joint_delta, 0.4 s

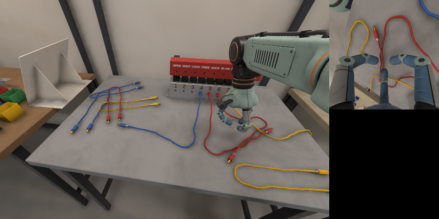R joints -7 10 79 -9 91 0, 447 15 959, -21 -16 -96, 97 11 -23, 28, tips 0 -22 133, 19 11 133, -19 11 132. Torso joints 66. Base. Camera 92 222 1318, 75 11 -66, 14 -99 0

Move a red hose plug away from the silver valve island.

R594513493627550604501t500500500i500500500m500500500 B500500500
